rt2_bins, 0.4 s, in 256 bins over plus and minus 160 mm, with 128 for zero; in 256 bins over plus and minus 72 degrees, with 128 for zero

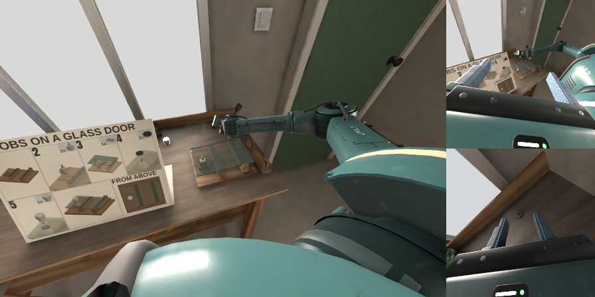R 657 -330 91, 84 -25 -48, -44 -82 -35, 49. L 245 267 444, 54 -82 -18, -84 -54 -9, 110. Base. Head -28 44. Camera 102 -39 508, 64 -34 -69, -47 -88 0

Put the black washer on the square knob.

0 164 126 113 108 141 144 142 128 128 128 128 128 128 0 128 128 128 128 128
